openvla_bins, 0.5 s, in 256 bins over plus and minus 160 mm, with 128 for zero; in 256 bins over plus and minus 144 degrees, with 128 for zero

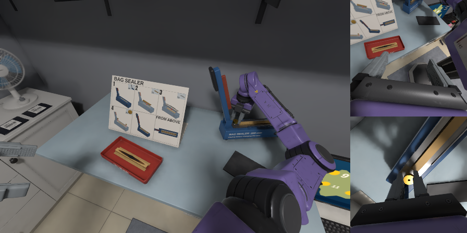R 313 15 757, 1 76 65, 79 40 -47, 24. L -315 108 311, 69 22 69, 50 54 -68, 94. Base. Camera 1452, 0 -76 -65

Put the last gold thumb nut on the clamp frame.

128 132 131 128 128 128 39 128 128 128 128 128 128 255 128 128 128
